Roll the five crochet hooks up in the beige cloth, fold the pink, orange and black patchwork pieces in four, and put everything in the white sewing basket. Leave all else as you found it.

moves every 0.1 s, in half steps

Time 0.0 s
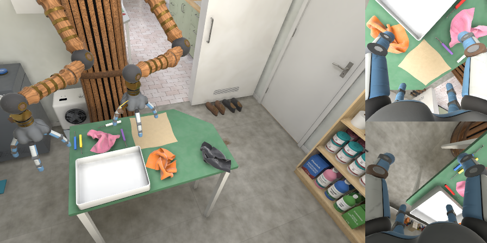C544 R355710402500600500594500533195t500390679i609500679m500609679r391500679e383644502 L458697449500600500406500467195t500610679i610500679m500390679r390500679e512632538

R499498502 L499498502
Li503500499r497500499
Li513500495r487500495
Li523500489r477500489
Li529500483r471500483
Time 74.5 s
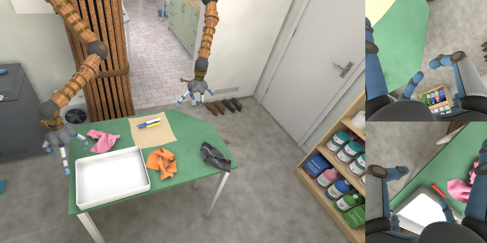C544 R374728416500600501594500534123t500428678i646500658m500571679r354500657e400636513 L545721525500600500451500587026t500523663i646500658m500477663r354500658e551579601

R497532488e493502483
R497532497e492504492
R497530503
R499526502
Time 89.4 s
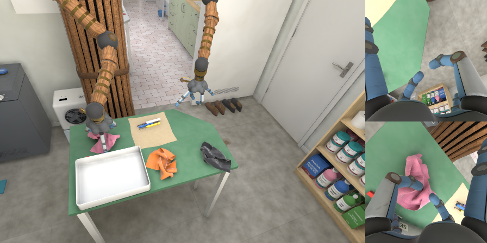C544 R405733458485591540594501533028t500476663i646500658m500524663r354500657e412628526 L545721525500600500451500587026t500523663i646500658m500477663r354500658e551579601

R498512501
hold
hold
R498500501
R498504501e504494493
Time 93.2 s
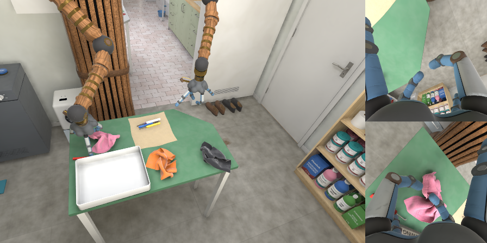C544 R385735454485591539594501533028t500476663i646500658m500524663r354500658e406634523 L545721525500600500451500587026t500523663i646500658m500477663r354500658e551579601

R468500482e493502475
R466500482e493500475
R467500484
R469502486
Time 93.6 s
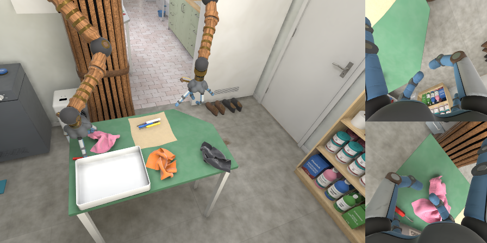C544 R379735450486591540594501533028t500476663i646500658m500524663r354500658e404634518 L545721525500600500451500587026t500523663i646500658m500477663r354500658e551579601

R478506489
R488510493
R493514498
R496516501
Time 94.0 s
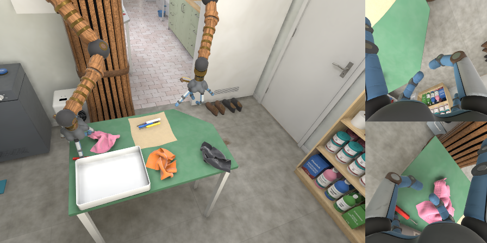C544 R375737448486591540594501533028t500476663i646500658m500524663r354500658e401636515 L545721525500600500451500587026t500523663i646500658m500477663r354500658e551579601

R495514503
R494510508
R495504512
R494500516
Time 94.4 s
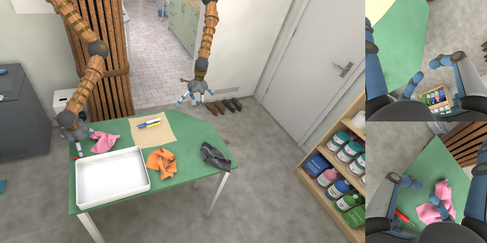C544 R375739448486591539594501533028t500476663i646500658m500524663r353500657e401637517 L545721525500600500451500587026t500523663i646500658m500477663r354500658e551579601

R493500521r501500501
R494500522
R494500522
R493500521r501500500
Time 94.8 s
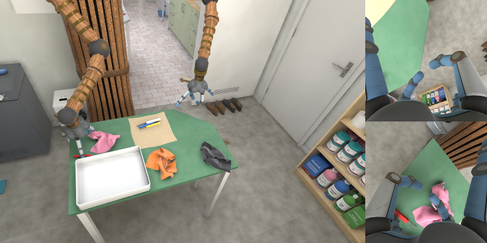C544 R374739453486591539594501533028t500476663i646500658m500524663r353500657e401637521 L545721525500600500451500587026t500523663i646500658m500477663r354500658e551579601

R493500521r502500501e506496509
R493498521
R494498516r502500502
R497500511r502500502
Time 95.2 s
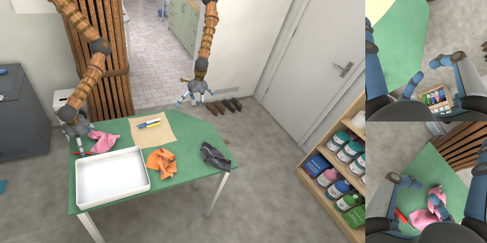C544 R373739457486591539594501533028t500476663i646500658m500524663r354500657e402637524 L545721525500600500451500587026t500523663i646500658m500477663r354500658e551579601

hold
R497500503
hold
Rr502500502
hold
R498496501
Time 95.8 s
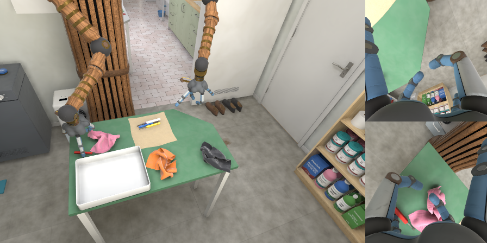C544 R373739457486591539594501533028t500476663i646500658m500524663r354500658e402637525 L545721525500600500451500587026t500523663i646500658m500477663r354500658e551579601

R498490501
R498482501r501500501
R498474499r499500499
R499472498
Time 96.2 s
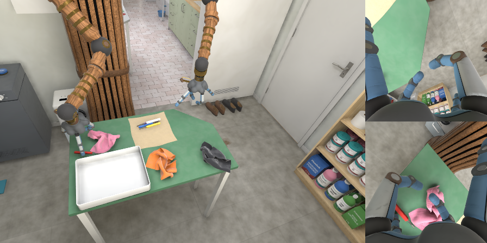C544 R373737457486591539594501533028t500476663i646500658m500524663r356500659e402637525 L545721525500600500451500587026t500523663i646500658m500477663r354500658e551579601

R499472496500502500500
R499476490496510499500r499500499
R502482483492518500500
R503488479488524501500
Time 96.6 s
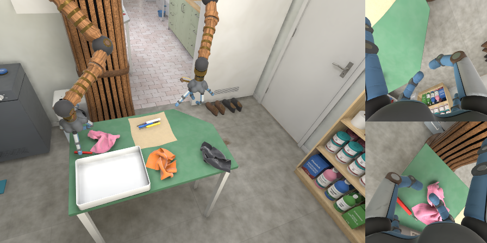C544 R374731455488592537597502526028t500476663i646500658m500524663r354500658e405635525 L545721525500600500451500587026t500523663i646500658m500477663r354500658e551579601

R503494474486528502500e520482488
R503494472484528500500e520480488
R505494472484528500500e518482491
R503494474484530502500e517484493
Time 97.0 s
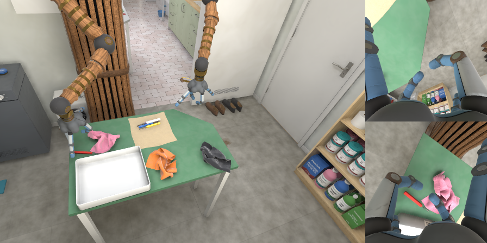C544 R375730448495596528600504505028t500476663i646500658m500524663r354500657e408631523 L545721525500600500451500587026t500523663i646500658m500477663r354500658e551579601

R503494474484530502500e517484493
R503494474484530500500
R503496474484530500500
R505494472484530502500
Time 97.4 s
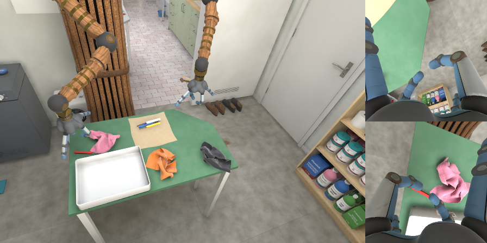C544 R377729442499598518598504481028t500476663i646500658m500524663r354500657e412627522 L545721525500600500451500587026t500523663i646500658m500477663r354500658e551579601

R505494472484530502500
R503494474484528500500
R503496474484528500500
R504498478486530502500e517478495
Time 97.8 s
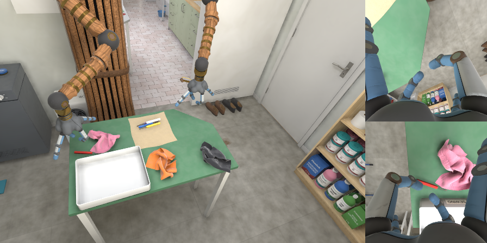C544 R378728435501600506591502459028t500476663i646500658m500524663r354500657e415624522 L545721525500600500451500587026t500523663i646500658m500477663r354500658e551579601

R504498482490532501500
R503500487494532500500
R500504492496532501500
R499506496498532501500
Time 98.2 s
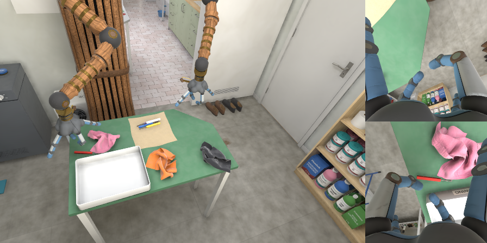C544 R379728432501600500578500438028t500476663i646500658m500524663r354500657e418620520 L545721525500600500451500587026t500523663i646500658m500477663r354500658e551579601

R498508499500532500500
R498508499500534500500
R499506498500534500500
R499506498500532500500e511478478
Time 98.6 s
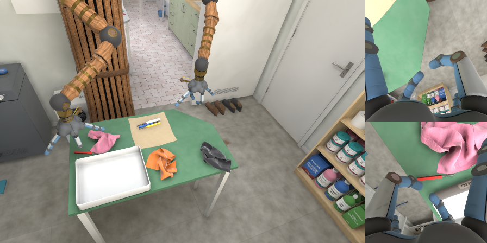C544 R379730431501600500560500420028t500476663i646500658m500524663r354500657e420617516 L545721525500600500451500587026t500523663i646500658m500477663r354500658e551579601

R498508499500532500500
R499508498500534500500
R499506498500534500500
R499506498500532500500
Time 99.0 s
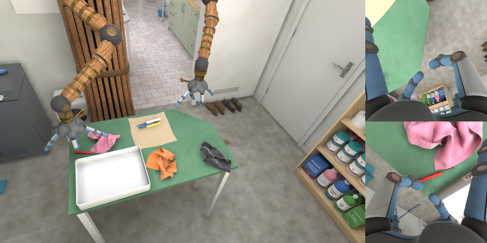C544 R380732430501600500537500407028t500476663i646500658m500524663r354500657e421613511 L545721525500600500451500587026t500523663i646500658m500477663r354500658e551579601

R498506499500532500500
R498506499500532500500e506482478
R499506498500528500500
R500504500500520500500
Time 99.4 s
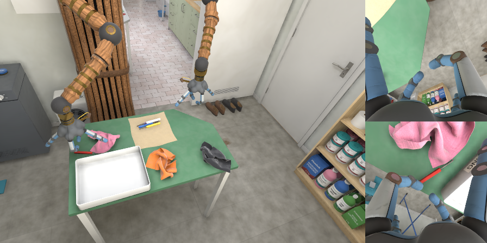C544 R380734429501600500514500401028t500476663i646500658m500524663r354500657e423609507 L545721525500600500451500587026t500523663i646500658m500477663r354500658e551579601

R496502501500514500500
hold
hold
hold
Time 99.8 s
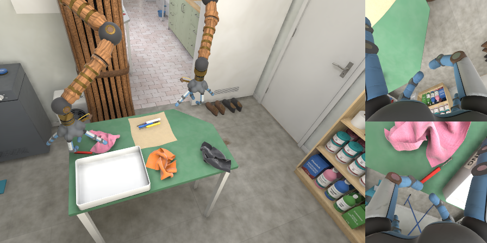C544 R380734429500600500508500400028t500476663i646500658m500524663r354500657e423609506 L545721525500600500451500587026t500523663i646500658m500477663r354500658e551579601

R498504501500502500500
R500512500500504500500
R501522502500508500500
R502528501500510500500
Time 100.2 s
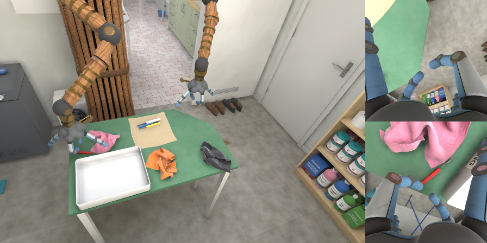C544 R381738429500600500503500400028t500476663i646500658m500524663r354500657e422610506 L545721525500600500451500587026t500523663i646500658m500477663r354500658e551579601

R502532501500508500500
R501534502499506498500
R499532502499504498500e489510489
R498530501
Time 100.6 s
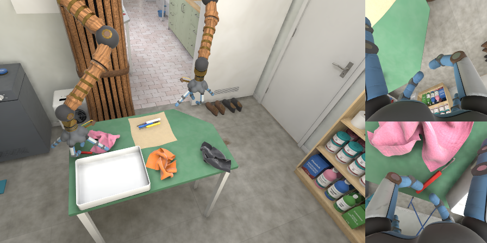C544 R381745429501600500499500400028t500476663i646500658m500524663r354500657e419613504 L545721525500600500451500587026t500523663i646500658m500477663r354500658e551579601

R498528501
R497528503
R498524501
R498520501
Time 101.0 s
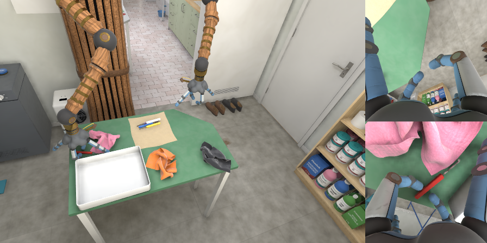C544 R381751429501600500499500400028t500476663i646500658m500524663r354500657e416616503 L545721525500600500451500587026t500523663i646500658m500477663r354500658e551579601

R498514501
R496510501
R498506501
hold
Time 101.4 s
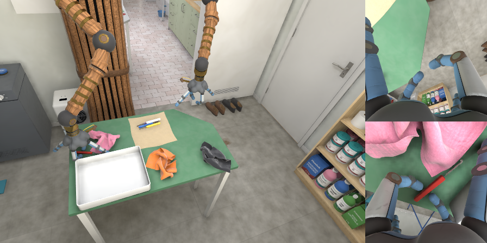C544 R381753429501600500499500400028t500476663i646500658m500524663r354500657e415618502 L545721525500600500451500587026t500523663i646500658m500477663r354500658e551579601

R499502502
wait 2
Rt500502500m500498500
Rt500504500m500496500
Rt500504500
Rt500504501m500496501
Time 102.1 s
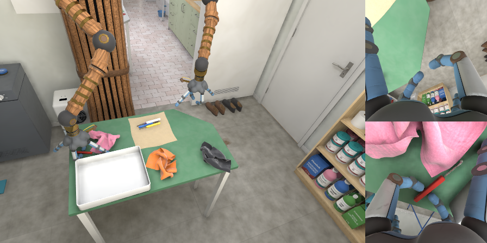C544 R381753429501600500500500400021t500480662i646500658m500521662r354500657e415618502 L545721525500600500451500587026t500523663i646500658m500477663r354500658e551579601

Rt500504501m500496501
Rt500504501m500496501
Rt500504500m500496500
Rt500505500m500495500
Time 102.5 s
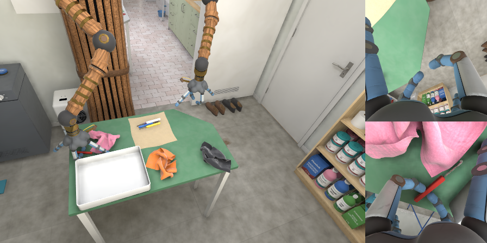C544 R381753429501600500499500400012t500485663i646500658m500517663r354500657e415618502 L545721525500600500451500587026t500523663i646500658m500477663r354500658e551579601

Rt500500499m500499500
Rt500501499i499500501m500497498r502500502
Rt500503497i494500505m500494495r507500506
Ri490500508r508500506
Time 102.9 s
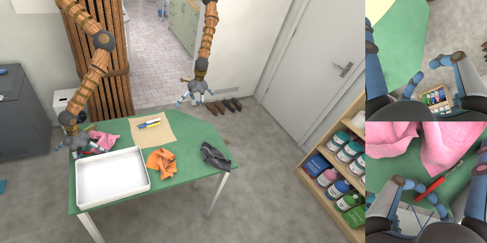C544 R381753429501600500500500400010t500485662i645500658m500515662r355500658e415618502 L545721525500600500451500587026t500523663i646500658m500477663r354500658e551579601

Rr508500506
Ri492500506r508500506
Ri492500506r508500505
Rr508500505
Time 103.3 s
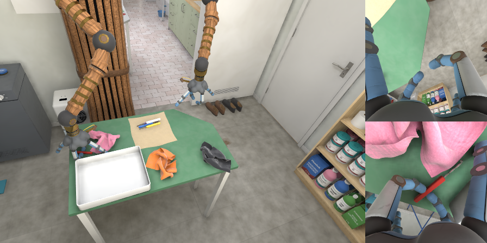C544 R381754429501600500500500400009t500486662i638500665m500515662r365500666e415618502 L545721525500600500451500587026t500523663i646500658m500477663r354500658e551579601

R496500501i492500506r508500505
Rr508500505
R496500501i492500506r508500504
Rr508500504
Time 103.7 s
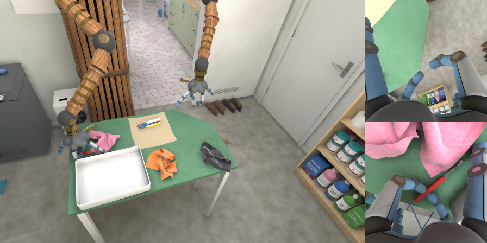C544 R381753429502600500500500400009t500486662i636500666m500515662r375500672e415618502 L545721525500600500451500587026t500523663i646500658m500477663r354500658e551579601

Ri493500505r507500504
hold
Rr504500502
hold
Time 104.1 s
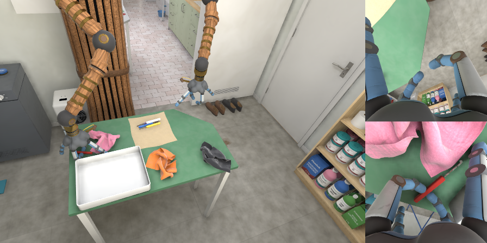C544 R381753429502600500500500400009t500486662i634500667m500515662r384500677e415618502 L545721525500600500451500587026t500523663i646500658m500477663r354500658e551579601

hold
R496498501
R497496503
R497490503
R497486503
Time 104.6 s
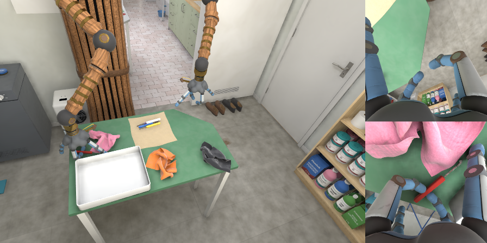C544 R381752429501600500500500400009t500486662i630500670m500515662r384500677e415617503 L545721525500600500451500587026t500523663i646500658m500477663r354500658e551579601

R496482501
R499480502
R499474504e515480500
R500468506
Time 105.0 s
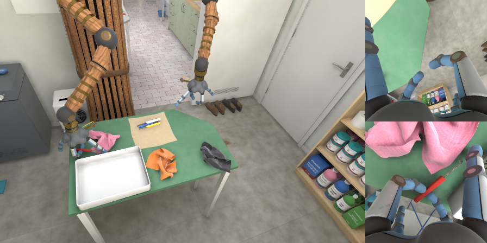C544 R381747430501600500499500400009t500486662i629500671m500515662r384500677e418614504 L545721525500600500451500587026t500523663i646500658m500477663r354500658e551579601

R500460508
R501454510
R501452510
R503452512
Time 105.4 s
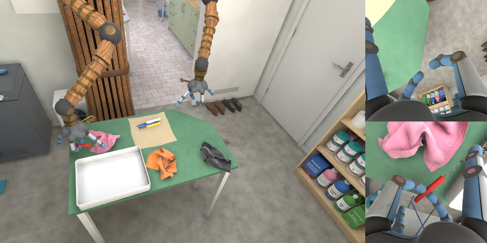C544 R382738431501600500499500400009t500486662i629500671m500515662r384500677e423609507 L545721525500600500451500587026t500523663i646500658m500477663r354500658e551579601

R508456514
R517462518500498500500e524470518
R533476529500494500500e522474529
R547488537500492500500e522478542
